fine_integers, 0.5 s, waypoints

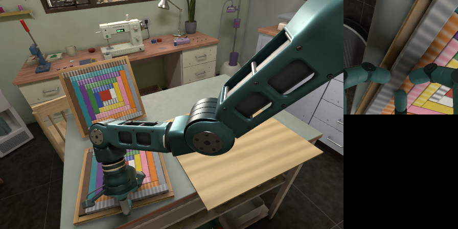R 423 261 35, 13 -8 -99, 89 -43 15, 28, tips 0 -25 136, 19 11 136, -19 11 136. Base. Camera 73 330 583, 64 -48 -60, -64 -76 -7
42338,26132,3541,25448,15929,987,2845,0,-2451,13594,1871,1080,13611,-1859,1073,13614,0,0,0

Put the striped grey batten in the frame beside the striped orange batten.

42817,25914,2833,25435,15912,1119,1320,0,-2108,13445,1839,862,13512,-1659,823,13468,6,1,1
